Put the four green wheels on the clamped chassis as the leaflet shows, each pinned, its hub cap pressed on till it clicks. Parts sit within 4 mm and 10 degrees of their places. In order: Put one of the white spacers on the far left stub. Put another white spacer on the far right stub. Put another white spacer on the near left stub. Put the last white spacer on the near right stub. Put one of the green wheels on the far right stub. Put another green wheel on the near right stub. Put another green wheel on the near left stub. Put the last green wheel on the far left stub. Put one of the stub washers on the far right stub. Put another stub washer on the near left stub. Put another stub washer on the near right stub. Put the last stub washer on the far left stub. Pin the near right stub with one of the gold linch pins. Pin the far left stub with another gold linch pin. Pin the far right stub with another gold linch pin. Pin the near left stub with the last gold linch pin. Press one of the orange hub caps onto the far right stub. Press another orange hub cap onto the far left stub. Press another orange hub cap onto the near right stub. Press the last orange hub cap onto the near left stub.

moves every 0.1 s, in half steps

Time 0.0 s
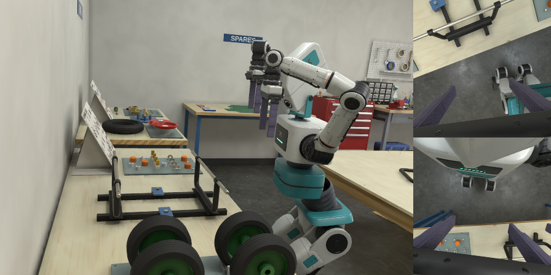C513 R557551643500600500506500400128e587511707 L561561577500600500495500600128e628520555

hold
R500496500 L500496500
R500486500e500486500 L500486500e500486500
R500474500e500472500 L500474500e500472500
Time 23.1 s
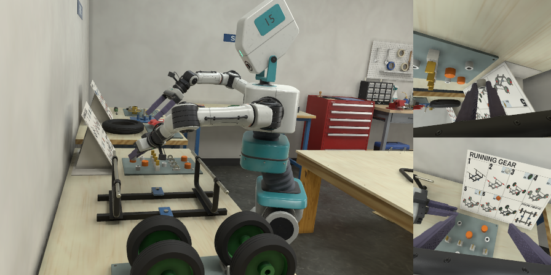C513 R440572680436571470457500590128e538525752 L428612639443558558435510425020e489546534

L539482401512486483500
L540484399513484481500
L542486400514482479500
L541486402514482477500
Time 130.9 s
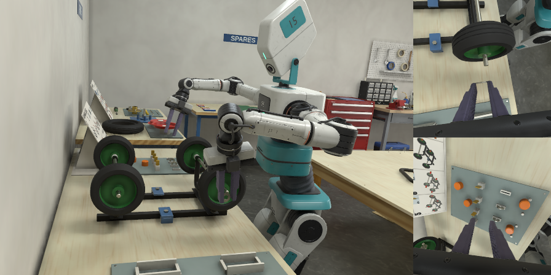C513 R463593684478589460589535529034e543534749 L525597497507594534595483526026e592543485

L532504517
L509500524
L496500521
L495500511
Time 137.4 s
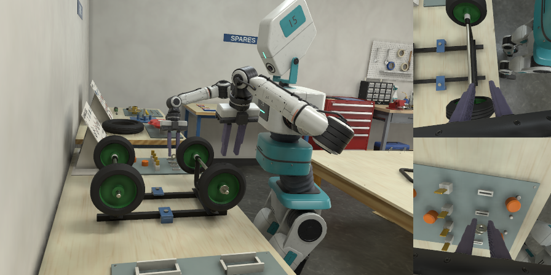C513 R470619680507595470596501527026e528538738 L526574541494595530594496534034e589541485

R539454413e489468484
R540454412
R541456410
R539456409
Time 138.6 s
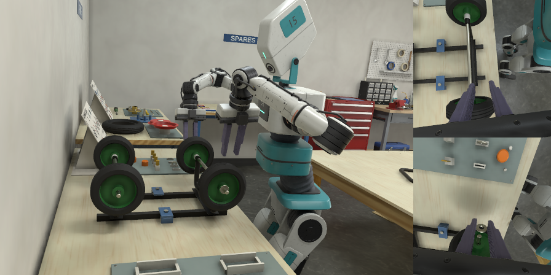C513 R491597629508595471596500527026e516522717 L526574541494595530594496534034e588542485

hold
hold
hold
R504502486
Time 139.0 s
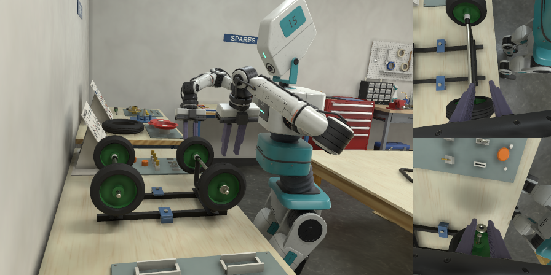C513 R491597629508595470596500527026e516522717 L526574541494595530594496534034e588542485

R506504471
R507502469
R506500475
R505500480
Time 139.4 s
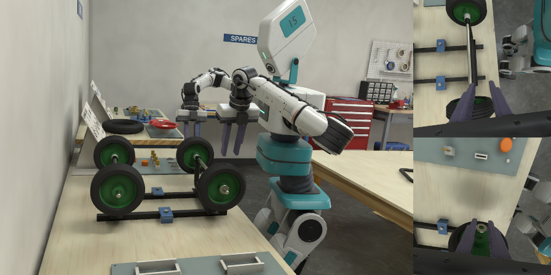C513 R493597623508595471596500527026e514522713 L526574541494595530594496534034e588542485

R505500480
R508500472
R507500476e495492481
R505500480
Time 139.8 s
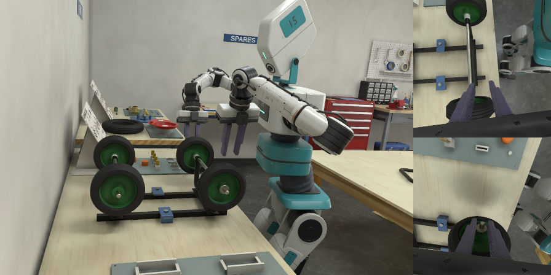C513 R494597619508595470596500527026e513521709 L526574541494595530594496534034e588542485

R504500482
R503500488
hold
hold
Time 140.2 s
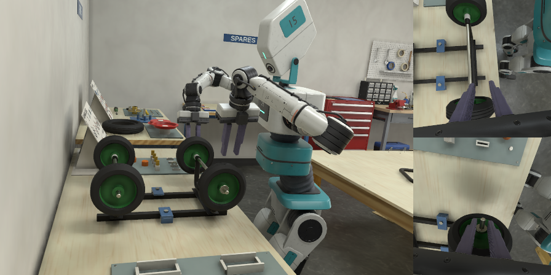C513 R495597616508595471596500527026e512521707 L526574541494595530594496534034e588542485

hold
R501500498500500500510
R501500498498500499508
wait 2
R501500498500500500500
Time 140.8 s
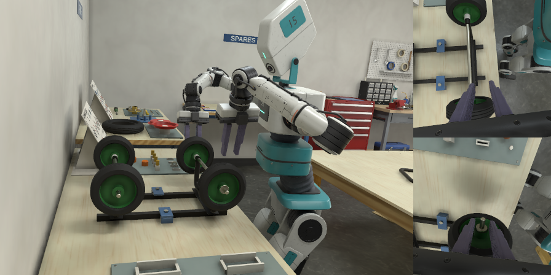C513 R495597616508595470596500527034e512521707 L526574541494595530594496534034e588542485

R501500498
R498492503 L499502509
R498476508 L499502528
R487472518 L497502552e465500504
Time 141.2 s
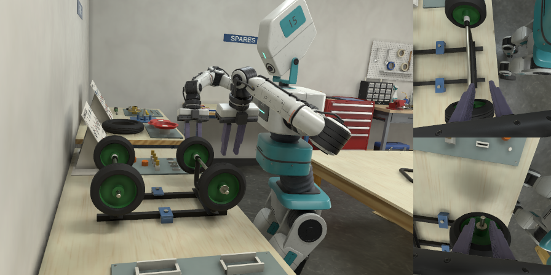C513 R494594617508595470596500527034e513520707 L526574545494595530594496534034e587542486

R471484529 L495504577e445498506
R452496544501500498500e502500508 L494504595500498500500e425498511
R437500560502500497500e505518522 L496504603
R430500572500500496500e505524526 L498502607503498499500
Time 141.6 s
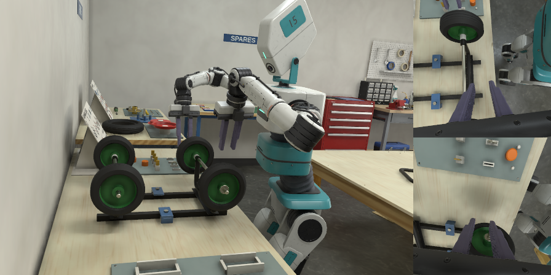C513 R483592628510595471596498527034e514521712 L525575566494595529594496535034e570542488

R430502579500500496500 L499500609503496499500
R434502586502500497500 L499500609
R440502590503498499500 L499502609501496498500
R447502594502496501500e511510528 L497502608e402478572
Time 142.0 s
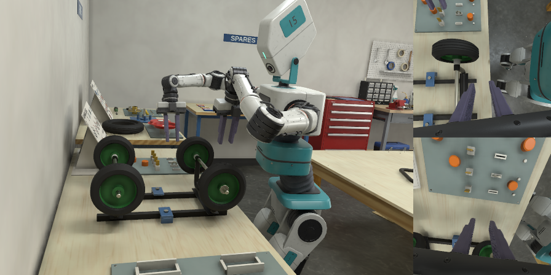C513 R469593647512595472596496528034e515526717 L525576590494595529593495537034e546540500

R457502598500496504500e518508536 L495504607502496501500
R464502597499496506500e520512540 L492510605502496501500
R466506590499496506500e518508532 L487516607502496501500
R470506573 L477524603502496501500
